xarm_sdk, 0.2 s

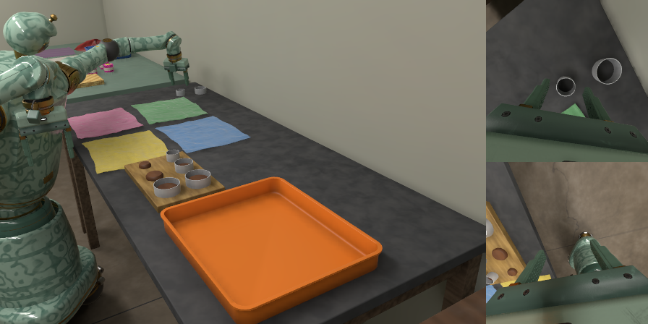R 432 -340 163, 0 -1 -100, -80 -61 0, 86. L 427 778 62, 3 23 -97, 99 -15 -1, 64. Base. Camera 1096 -1289 606, -16 90 -41, 99 16 -4
right.set_servo_cartesian([431.8, -340.0, 163.4, 179.8, -0.3, -52.7])
right.set_gripper_position(661)
left.set_servo_cartesian([427.3, 778.4, 61.6, -179.5, -13.2, 81.1])
left.set_gripper_position(498)
base.move(0.0, 0.0, 0.0)

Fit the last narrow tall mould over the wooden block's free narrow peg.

right.set_servo_cartesian([431.7, -340.3, 163.5, 179.8, -0.3, -52.7])
left.set_servo_cartesian([427.3, 777.6, 50.0, -179.5, -13.2, 81.1])
base.move(0.0, 0.2, 0.0)
